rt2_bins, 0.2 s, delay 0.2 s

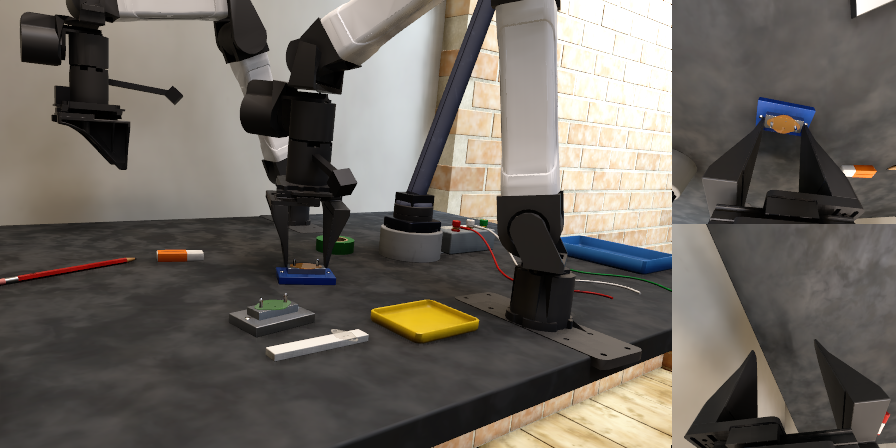R 397 -297 967, 0 -1 -100, -1 100 -1, 75. L 234 78 880, -2 -8 -100, 94 -34 1, 49. Camera 556 659 1040, -52 -84 -17, -85 52 7

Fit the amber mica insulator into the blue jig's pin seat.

0 128 128 128 128 128 128 0 127 129 141 128 128 128 90
